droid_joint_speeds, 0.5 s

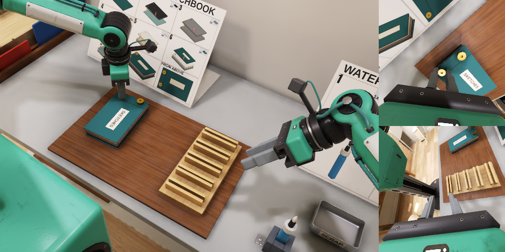R joints 111 62 -113 108 -34 76 -55, 464 -223 215, -39 62 -68, 91 15 -39, 36. L joints 98 44 -111 105 92 -73 -166, 568 218 57, 0 0 -100, -72 -70 0, 19. Torso joints 556. Base. Camera 43 -311 771, 57 32 -76, 56 -83 7

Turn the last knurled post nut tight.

[0.00, 0.00, 0.00, 0.00, 0.00, 0.00, 0.00, 0.67, 0.00, 0.00, 0.00, 0.00, 0.00, 0.00, 0.00, 0.69, 0.000, 0.000, 0.000, 0.000]
